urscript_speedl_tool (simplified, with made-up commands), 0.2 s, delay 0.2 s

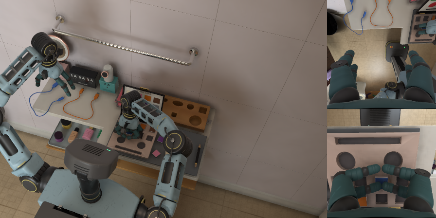R -76 1508 920, -7 97 -22, -96 0 28, 2, tips 19 -9 107, 19 9 107, -19 8 102, -19 -8 102. L -355 1204 960, 0 100 0, 95 0 -32, 112, tips 19 66 131, 19 -66 131, -19 -66 131, -19 66 131. Base. Camera 1525, 5 81 58, 100 -6 0

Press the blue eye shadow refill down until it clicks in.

right: speedl(in_tool([0.015, 0.000, -0.056, 0.00, 0.00, 0.00]), a=5)
right: rq_move(252)
right: set_thumb([0.000, 0.000, 0.000])
right: set_index([0.000, 0.000, 0.000])
right: set_middle([0.000, 0.000, 0.000])
right: set_ring([0.000, 0.000, 0.000])
left: speedl(in_tool([0.000, 0.000, 0.000, 0.00, 0.00, 0.00]), a=5)
left: rq_move(0)
left: set_thumb([0.000, 0.000, 0.000])
left: set_index([0.000, 0.000, 0.000])
left: set_middle([0.000, 0.000, 0.000])
left: set_ring([0.000, 0.000, 0.000])
set_base([0.000, 0.000, 0.00])
